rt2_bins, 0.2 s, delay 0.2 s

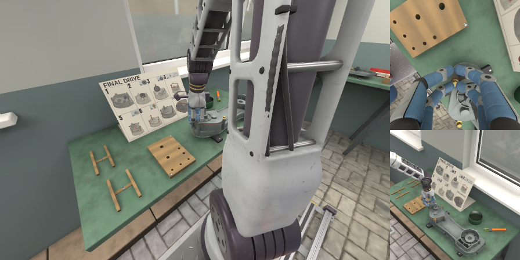R 693 -181 127, 7 2 -100, 90 -44 5, 1, tips 18 -9 145, 18 8 145, -18 9 145, -18 -9 145. Base. Head -39 40. Camera 303 136 490, 59 -48 -64, -63 -77 0

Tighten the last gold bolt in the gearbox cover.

0 128 128 128 128 127 127 252 128 124 130 128 134 130 128 133 130 128 123 130 128 128 128 128 128
